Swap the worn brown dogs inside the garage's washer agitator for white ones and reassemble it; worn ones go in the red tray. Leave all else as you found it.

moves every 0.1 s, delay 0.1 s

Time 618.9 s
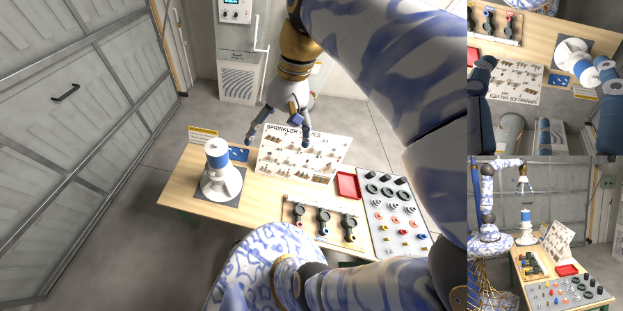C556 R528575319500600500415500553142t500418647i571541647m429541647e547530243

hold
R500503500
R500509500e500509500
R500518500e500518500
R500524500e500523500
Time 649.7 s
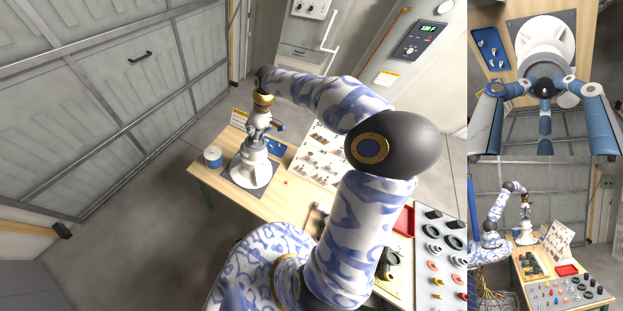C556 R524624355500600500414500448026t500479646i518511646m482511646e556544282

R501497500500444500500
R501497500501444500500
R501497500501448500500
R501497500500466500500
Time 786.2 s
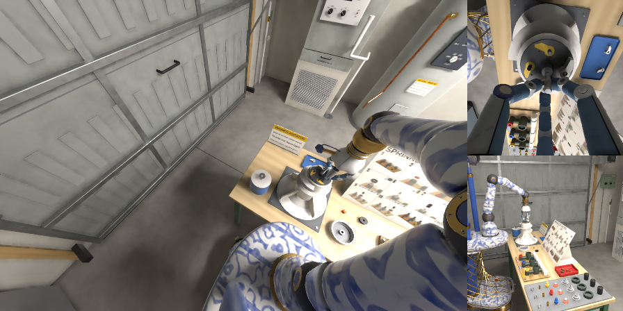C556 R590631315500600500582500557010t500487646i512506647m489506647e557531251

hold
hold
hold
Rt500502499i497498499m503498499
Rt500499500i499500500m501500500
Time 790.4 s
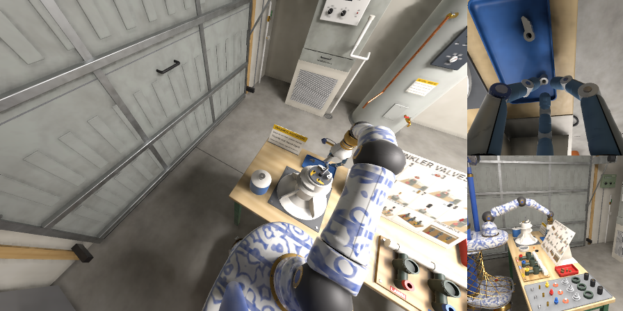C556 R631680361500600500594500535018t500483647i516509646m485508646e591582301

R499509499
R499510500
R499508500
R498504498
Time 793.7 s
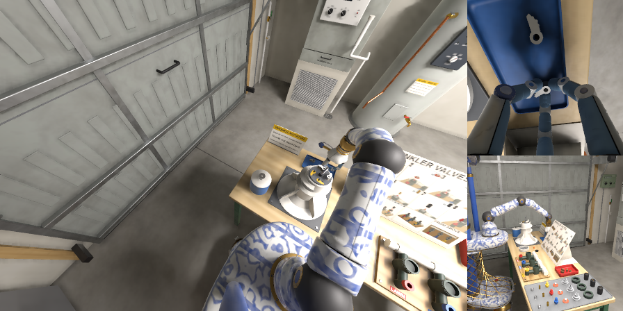C556 R629686358500600500595500530010t500488646i512507646m488507646e590581301

hold
hold
R500490500t500505498i494497497
R499478499500499500500
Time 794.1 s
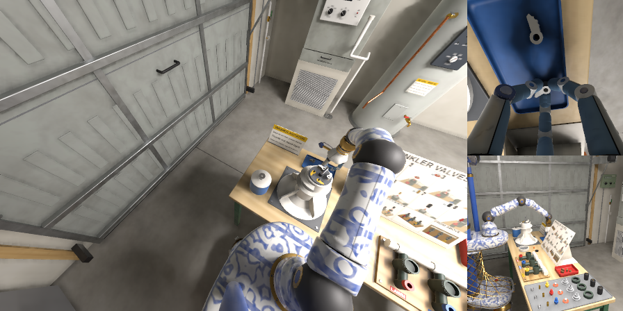C556 R629685358500600500595500530010t500488647i512506646m488507646e589580301

R497464497500495500500
R493455493500491500500
R487450487500489500500
R483450483500488500500
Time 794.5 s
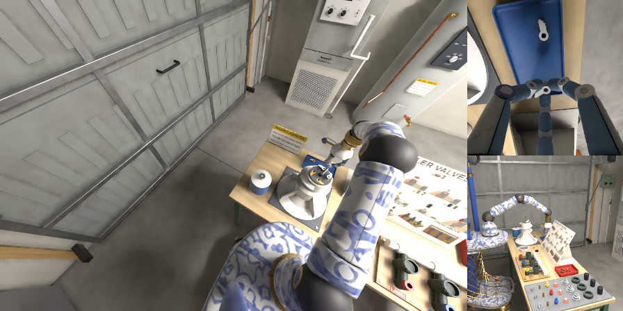C556 R627673357500600500593500536010t500488647i512507646m488507646e587572297

R481449481499488500500
R482450482499488500500
R482449483499488500500
R483448483499488500500
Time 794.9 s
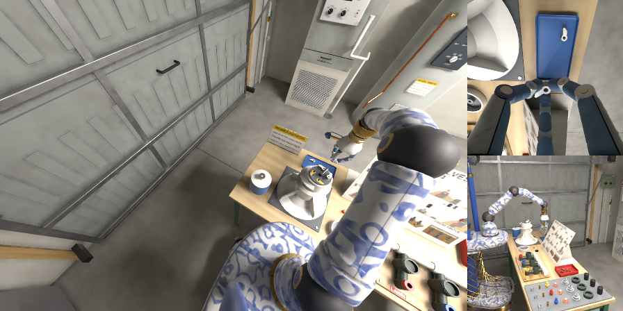C556 R620652350501600501586499551010t500488647i512507646m488507646e581556287

R482448482499488501500
R482449481499488501500
R480451480499489501500
R477453478499489500500
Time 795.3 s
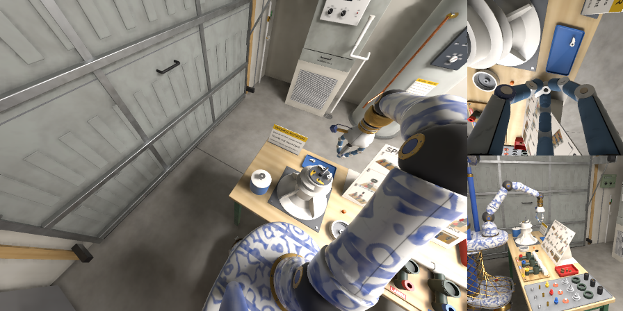C556 R612628341500600501574499567010t500488647i512507646m488507646e571541272

R473457476499488500500
R470461472499488500500
R466470468499488501500
R462481465499488501500
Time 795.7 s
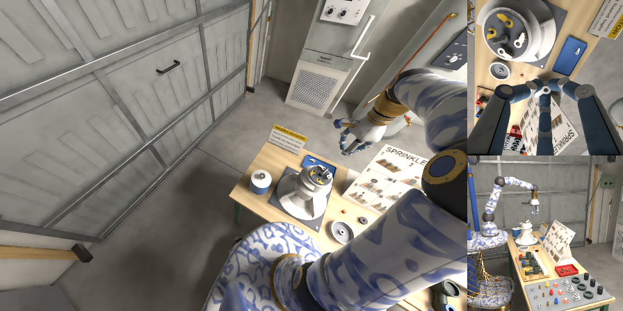C556 R601611330501600501562499578010t500488647i512507646m488507646e562533257

R460495465499488501500
R461506467499489500500
R470514474499491500500
R480516482499493501500
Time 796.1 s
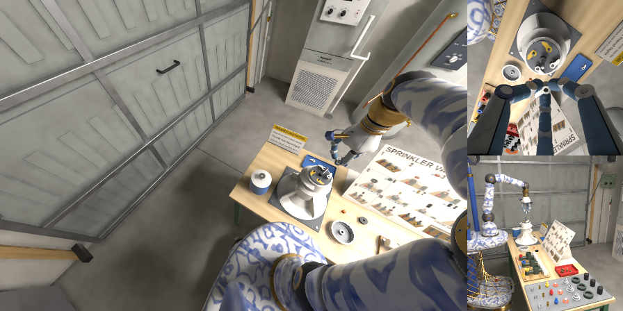C556 R585611316501600501549499587010t500488647i512507646m488507646e552530242

R491511492
hold
R499501500
hold
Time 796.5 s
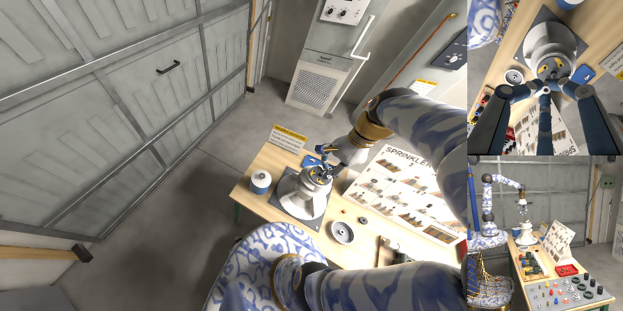C556 R581614313500600500545500589010t500488647i512507646m488507646e552530241

R500501500500499500500
R500509499500498500500
R500519499500497500500
R500525499500497500500
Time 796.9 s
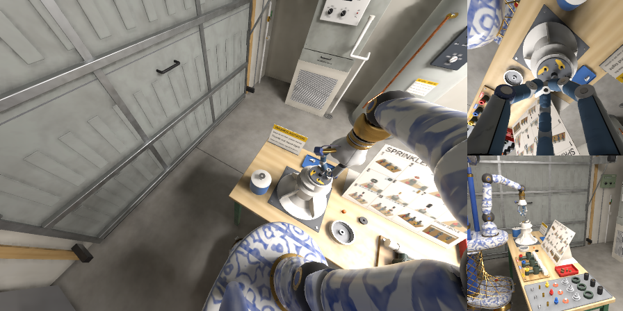C556 R581618313500600500542500591010t500488647i512507646m488507646e552530242

R499526499
R499522500
R500517500
R500509500
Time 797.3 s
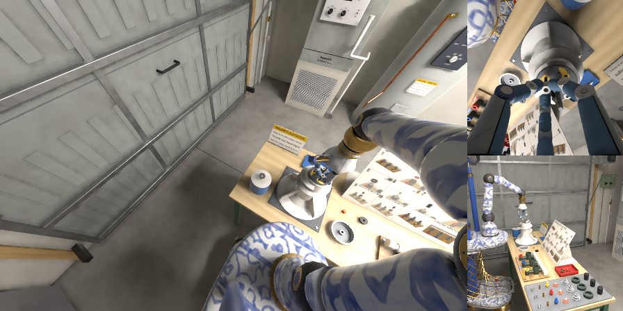C556 R581628312500600500541500591010t500488647i512507646m488507646e554530245

R500503500
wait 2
R501500500
R500502500
R500504500
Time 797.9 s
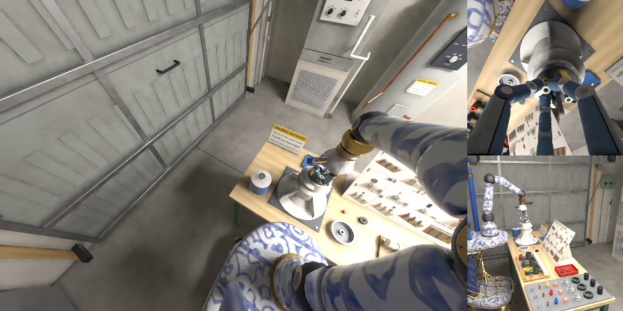C556 R581629313500600500541500591010t500488647i512507646m488507646e554530245

R500504499
R500504499
R500504500
R500503501
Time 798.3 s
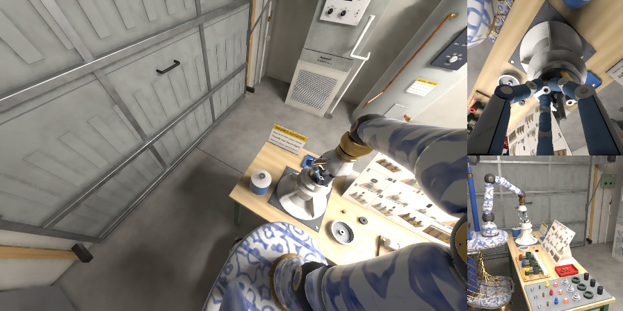C556 R581631312500600500541500591010t500488647i512507646m488507646e554530246

hold
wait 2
Rt500503499i497498499m503498499
Rt500499500i499500500m501500500
Ri501501500m499501500
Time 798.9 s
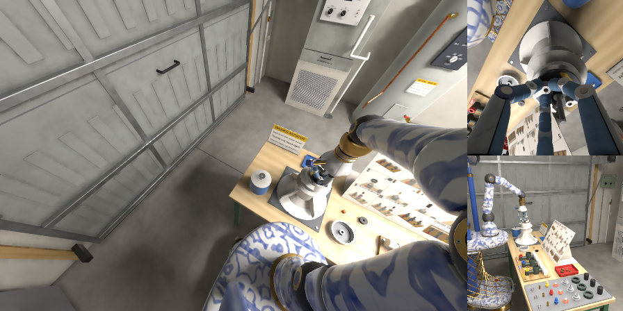C556 R581631312500600500541500591010t500488647i512507646m488507646e554530246

Rt500498500i501501500m499501500
Rt500498500i502501500m498501500
Rt500497500i502501500m498501500
Rt500497500
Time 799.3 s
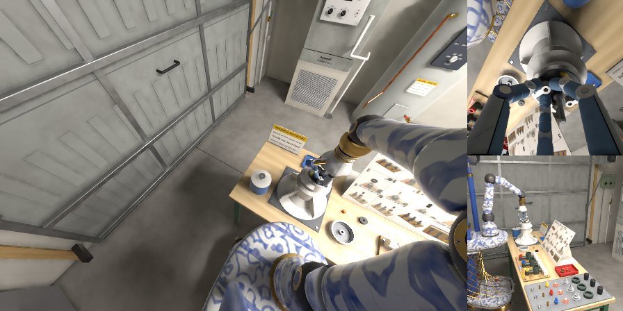C556 R581631312500600500541500591014t500486647i513508647m487508647e554530246

hold
hold
hold
R500494500
R500483500
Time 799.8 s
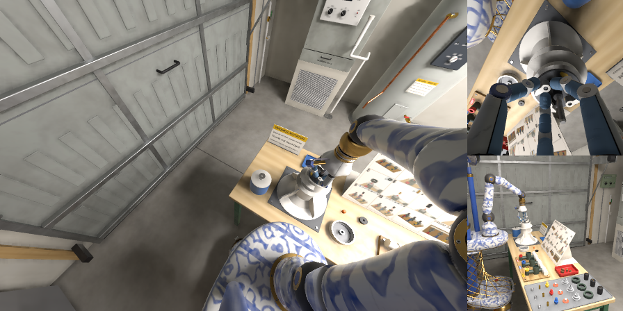C556 R581631312500600500541500591018t500483647i515509647m485509647e554530246

R500472500
R500466499
R501466501500499500500
R503471504500497500500
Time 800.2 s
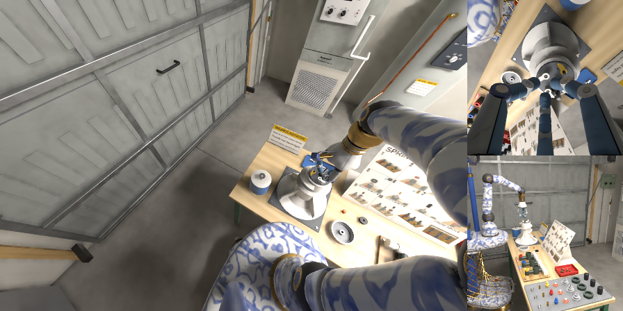C556 R581617313500600500541500591018t500483647i515509647m485509647e552530241

R509476513500493500500
R516479526500488500500
R523485536499484500500
R527495543499481500500
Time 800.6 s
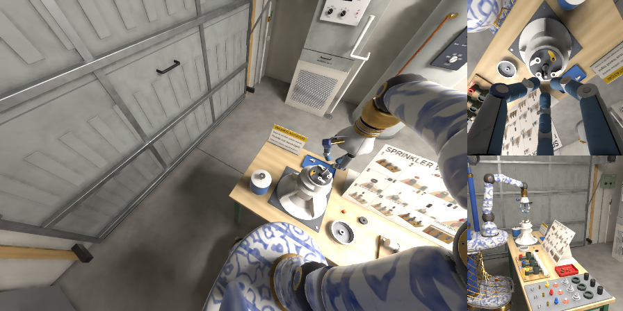C556 R587608322500600500526500597018t500483647i515509647m485509647e556531249

R528508544500480500500
R526520542501481500500
R523529539501481500500
R521536536501480500500
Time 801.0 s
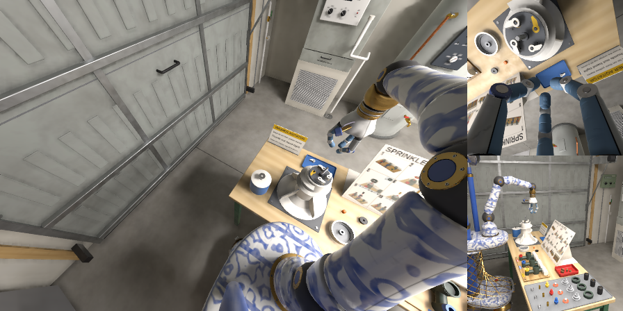C556 R596613337500600499502501600018t500483647i515509647m485509647e564535262

R519541532501480500500
R517544528501481499500
R515546525501481499500
R513549524501480500500
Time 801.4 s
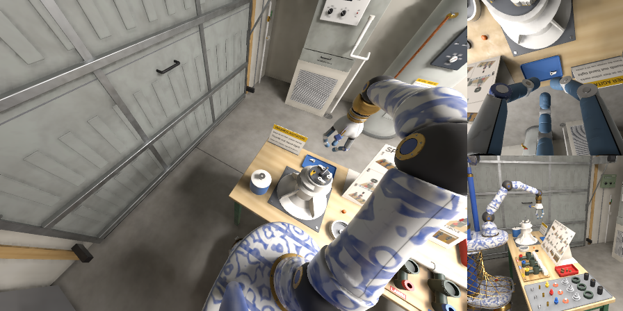C556 R605632351500600499471501596018t500483647i515509647m485509647e575547280

R513550522502480500500
R512550521502481500500
R511549520501481499500
R511550520501481499500
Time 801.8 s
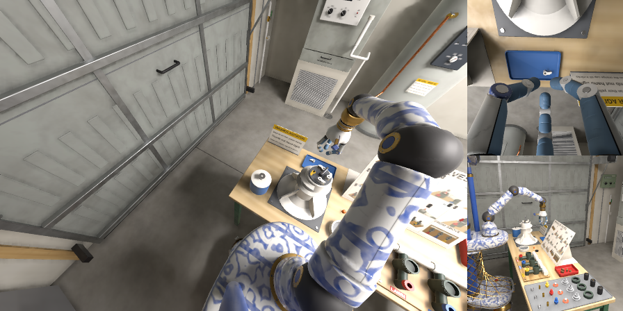C556 R610652360500600499446500584018t500483647i515509647m485509647e583560291

R511551519501480500500
R511552518501480500500
R508547514501482500500
R504541508501486499500
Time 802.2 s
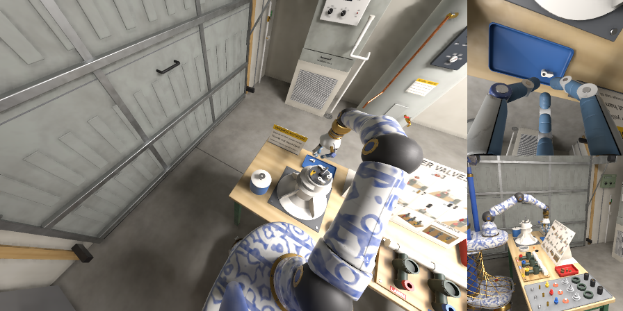C556 R614673367499600499425500566018t500483647i515509647m485509647e589576299

R501528503501490499500
R500514501
hold
hold
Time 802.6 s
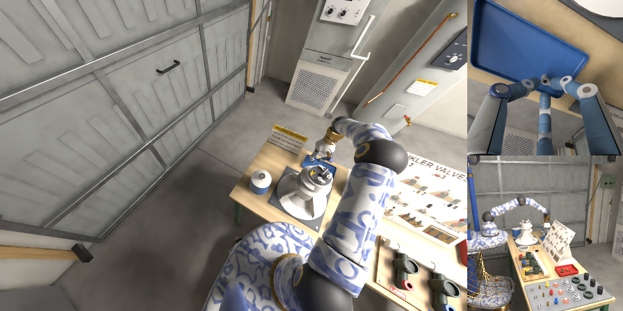C556 R614680368500600500419500559018t500483647i515509647m485509647e590580301

R500499500
hold
R500501500
R500506500
R500511500
R500513500
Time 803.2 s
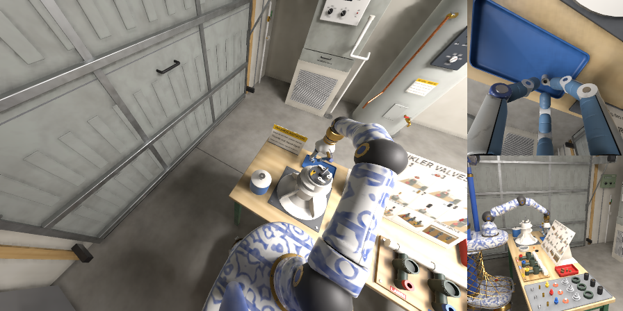C556 R614682368500600500419500559018t500483647i515509647m485509647e590582301

R500512500
R500507500
hold
hold
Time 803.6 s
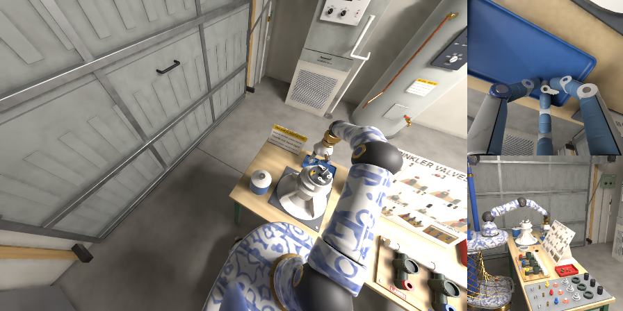C556 R614686368500600500419500559018t500483647i515509647m485509647e591584302

Rt500506500i496497500m504497500
hold
Rt500506500i496497500m505497500
Rt500502500i499500500m503499500
Rt500504498i495497497m505497497
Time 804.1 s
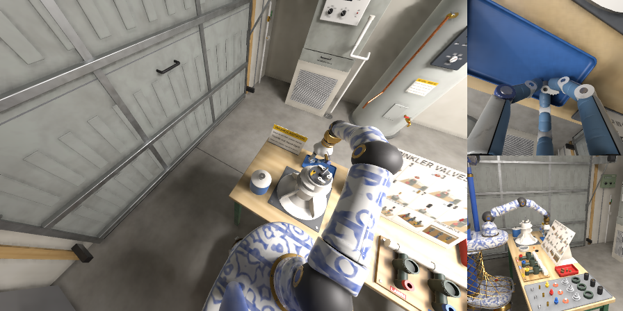C556 R614686369500600500419500559011t500487648i512507647m488507647e591583302

Rt500506497i492496496m507496496
hold
Ri493496496
hold
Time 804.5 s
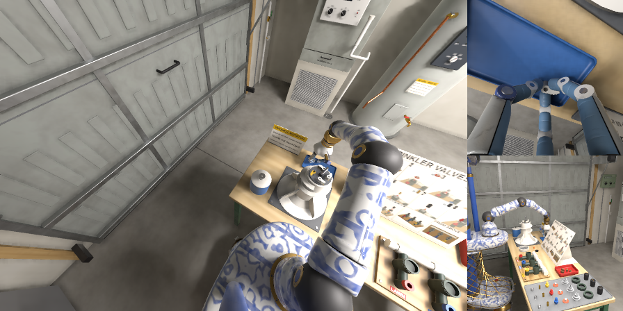C556 R614686369500600500419500559010t500488647i512507647m489507647e591583302

hold
R500489500500499500500
R499477499500497500500
R496464495500491500500
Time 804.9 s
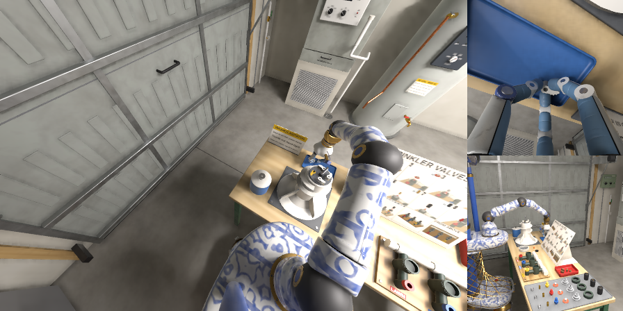C556 R614683369500600500419500558009t500488647i512507646m489507647e590581301

R492455490500485500500
R488449485500482500500
R484448481500481501500
R483448479499480501500
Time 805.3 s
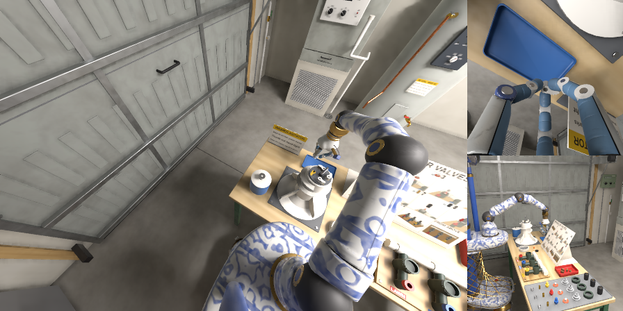C556 R610664364501600501408500540009t500488647i512507646m489507647e588565292

R483449478499480500500
R483449478499480500500
R482449478499480500500
R482449477499480501500
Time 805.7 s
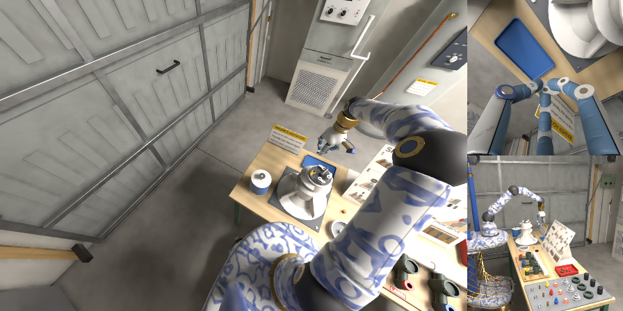C556 R603643355501600501401501513009t500488647i512507646m489507647e583551280

R481449476499480501500
R481452474499480501500
R479454472499480500500
R477457468499480500500t500505497i495496497
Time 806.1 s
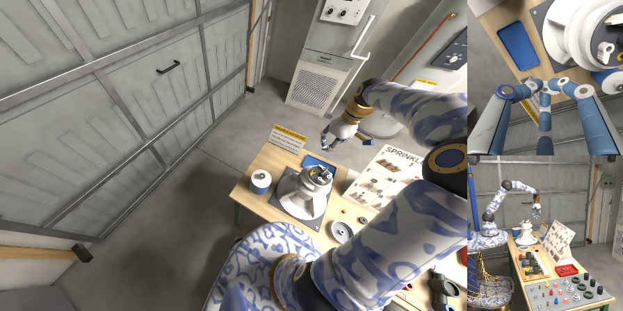C556 R596623344500600501401500484009t500488647i512507646m489507647e575540266

R474463465499480501500
R472476461499481501500
R471490460499481501500
R477505468499484500500
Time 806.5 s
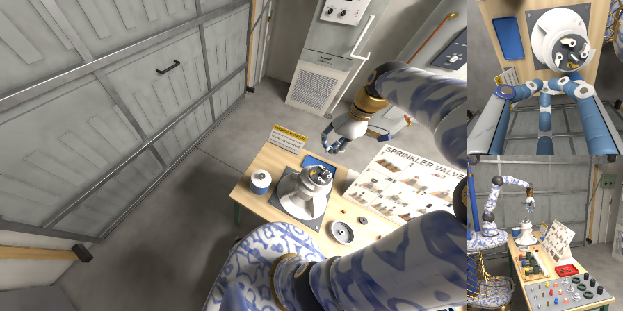C556 R585610329501600501409501458010t500488646i512507646m489507647e561532251

R485514479499488501500
R493512490499494501500
hold
hold
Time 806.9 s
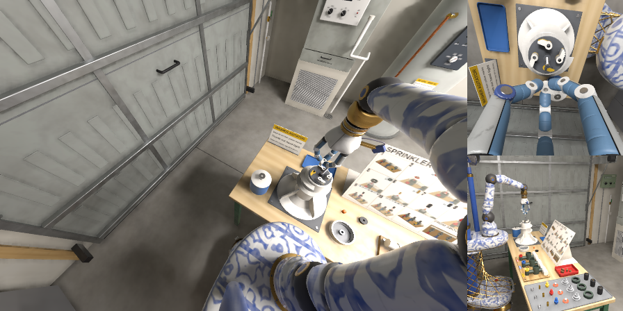C556 R579614322500600500416500445010t500488646i512507646m489507647e557531247

R500500500500500500500
hold
R500501500
R500509500500503500500
R501518501500506500500
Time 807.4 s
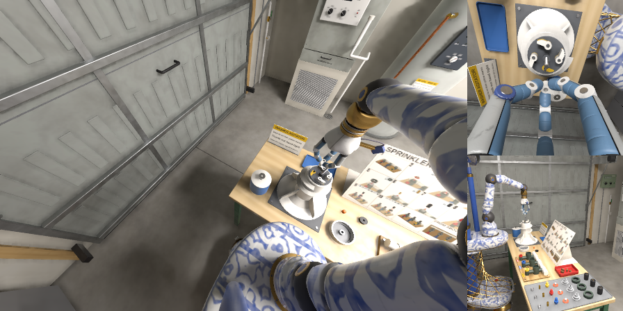C556 R579615322500600500416500445010t500488646i512507646m489507647e557531247

R501524501500505500500
R500526500500503500500
R500523500
R500517500
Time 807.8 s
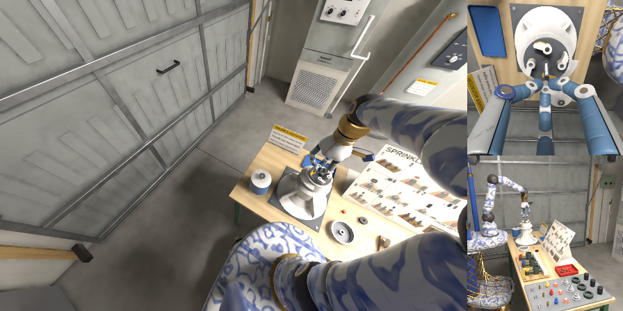C556 R580626322500600500413500451010t500488646i512507646m489507647e560532250

R500509500
hold
hold
R500500500
hold
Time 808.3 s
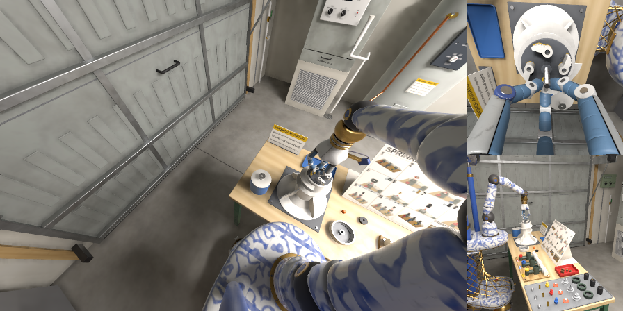C556 R580628322500600500413500451010t500488646i512507646m489507647e561532251

R500502500
R500503500
R500504500i493497497m506496496
R500504500
R500504500
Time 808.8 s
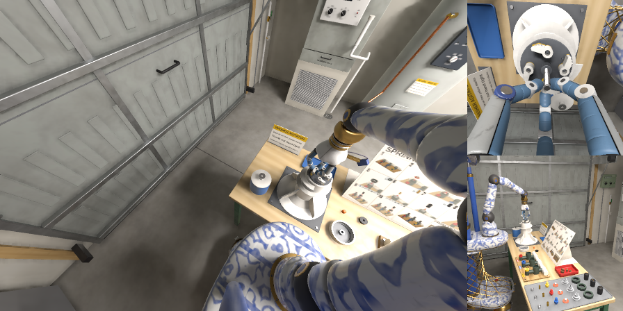C556 R580630322500600500413500451009t500488646i512507646m489506646e562532251

R500504499
hold
hold
hold
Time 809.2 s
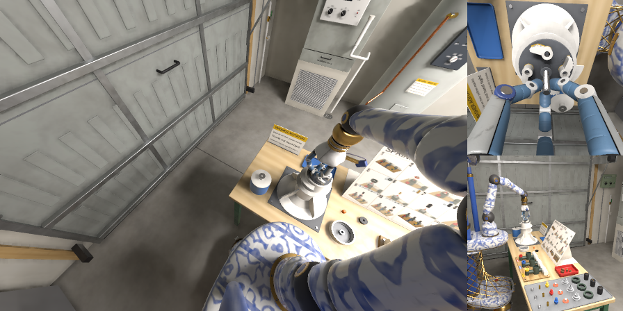C556 R580631322500600500413500451009t500488646i512507647m489506646e562532251

Rt500502499i497498498m503498498
Rt500499500i499500500m501500500
Ri501501500m499500500
Rt500499500i502501500m499501500
Rt500498500i502501500m498501500
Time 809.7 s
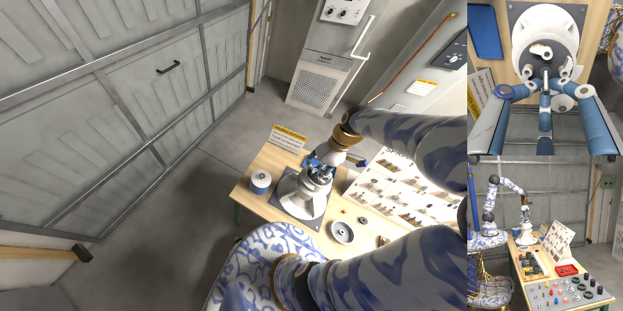C556 R580631322500600500413500451012t500487647i512507647m488507647e562532251

Rt500497500i502501500m498501500
hold
Rt500498500
R500494500
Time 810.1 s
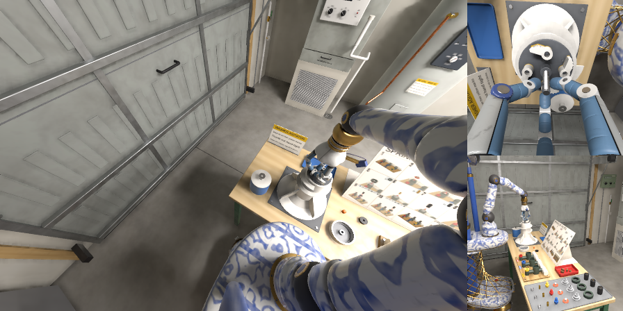C556 R580631322500600500413500451016t500484647i514509647m486508647e562532251

R500483500
R500472500
R500466500
R502467499500501500500
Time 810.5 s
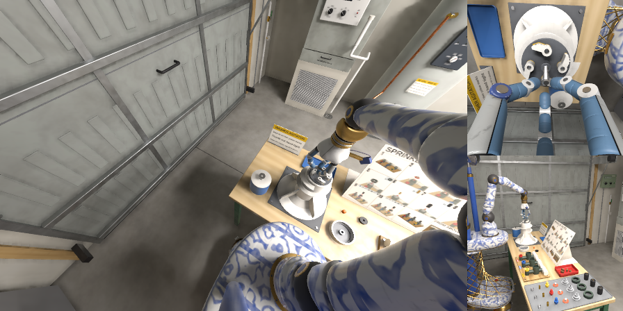C556 R579623322500600500413500451018t500483647i515509647m485508647e558531248

R504473497500502501500
R510478489500506501500t500495500i504502500m495503500
R520480478500511500500t500489500i509505500m491506500
R528482468499515500500t500484500i514508500m486508500
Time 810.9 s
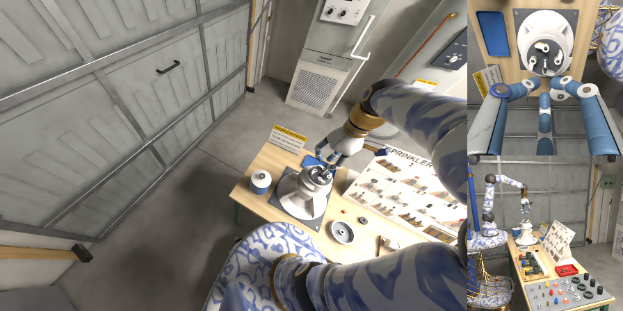C556 R582612319500600501410500456021t500481647i516510647m484509647e554530244

R533486462499516500500t500482500i516509500m484509500
R536494459499517500500t500482500i517510500m483510500
R536502458499518500500t500482500i517510500m483510500
R536513459499518500500t500482500i517510500m483510500
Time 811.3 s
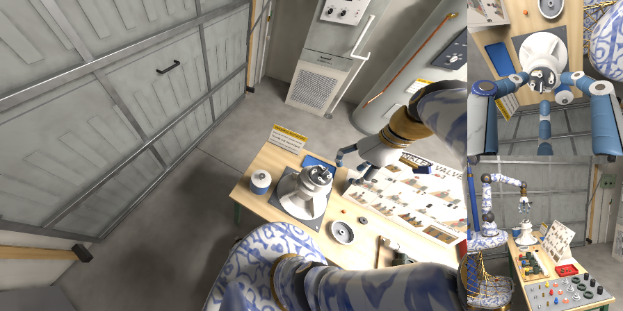C556 R596607303499600501402499478063t500460647i534520647m466519647e549529239

R533524462499518499500t500481500i517510500m483510500
R528534466499518499500t500485500i513507500m487508500
R523542472499518499500
R518548478500517499500i504502499
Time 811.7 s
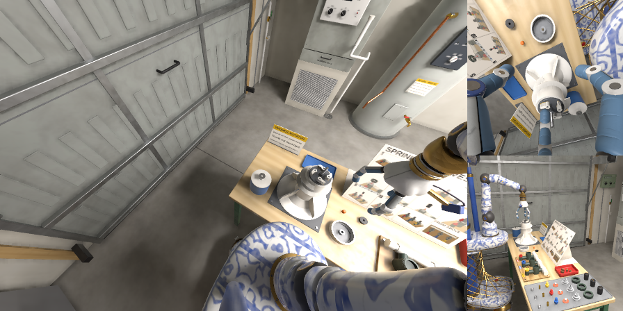C556 R609618288499600500400499504105t500439647i552530647m448530647e552530239

R513551484500517499500
R509554487500518499500
R507555490500518500500
R507555490500518500500
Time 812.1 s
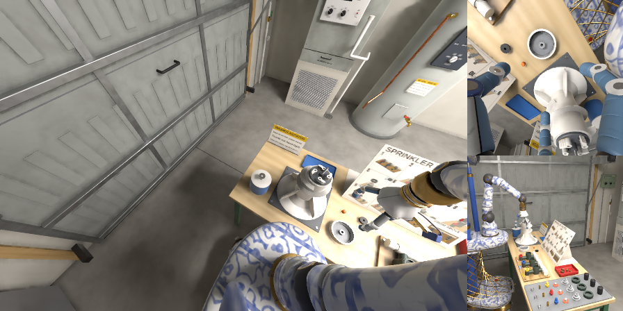C556 R614640281499600500405499530109t500437647i554531646m446531647e564531243

R508554489500518499500e541511509
R508554488500518499500e543514510
R508553490500517499500
R506549493500515499500
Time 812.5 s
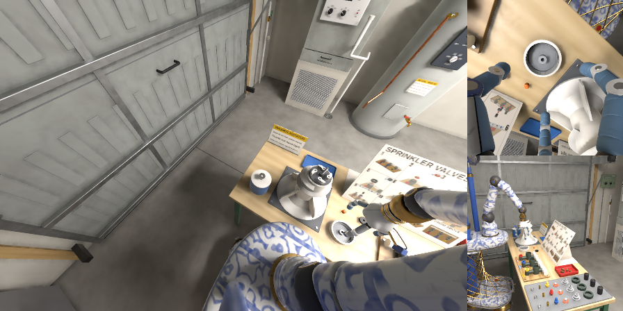C556 R617660277499600500414499551110t500437647i554531646m446531647e577535246

R503542496500513499500
R500529498500509500500
hold
R500502500500501499500
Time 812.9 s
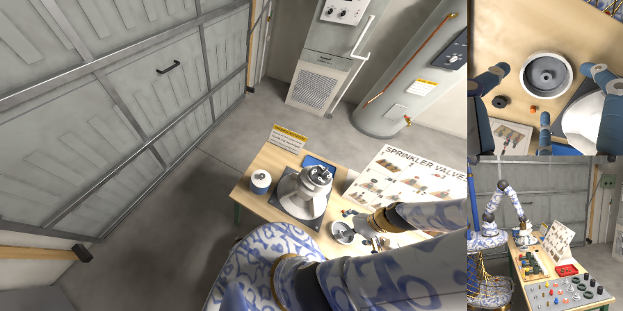C556 R619678275499600500425500566110t500437647i555531646m446531647e591543253

hold
R500500500
hold
R499505500
